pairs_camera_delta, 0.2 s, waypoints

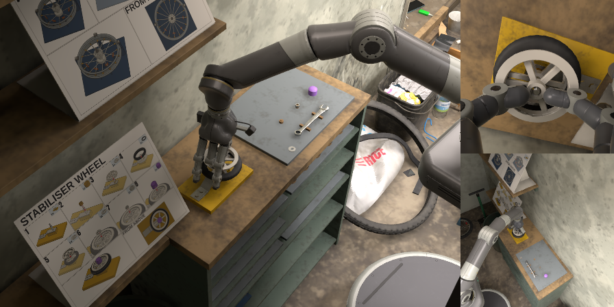R -29 10 1819, 1 68 73, -40 67 -63, 16, tips 0 -21 158, 30 95 176, 0 18 160, -30 95 176. Camera 1424, 0 -69 -73

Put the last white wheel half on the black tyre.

position x=+0 y=+11 z=+11 rotation rx=+0.0 ry=-0.1 rz=+0.1 grip=-15 thumb thumb_x=+0 thumb_y=+7 thumb_z=-3 index index_x=+0 index_y=+0 index_z=+0 middle middle_x=+0 middle_y=-10 middle_z=-5 ring ring_x=+0 ring_y=+0 ring_z=+0
